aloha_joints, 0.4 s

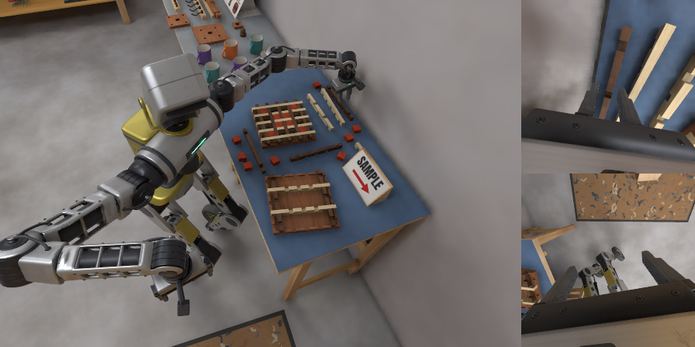R joints 2 115 14 121 -60 90 -117, 314 -345 192, 0 0 -100, -50 -86 0, 110. L joints 89 81 -88 56 -96 80 -64, 396 685 56, 13 16 -98, -62 -75 -21, 32. Torso joints 345. Base. Camera 548 -437 983, -25 50 -83, 87 49 3
[1.550, 1.415, -1.537, 0.984, -1.676, 1.397, -1.114, 0.29, 0.037, 2.015, 0.240, 2.106, -1.046, 1.569, -2.034, 1.00, 0.345, 0.000, 0.000, 0.000]

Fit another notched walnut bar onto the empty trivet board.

[1.469, 1.415, -1.560, 0.984, -1.623, 1.298, -1.116, 0.29, 0.037, 2.015, 0.240, 2.105, -1.046, 1.568, -2.035, 1.00, 0.345, 0.000, 0.000, 0.000]
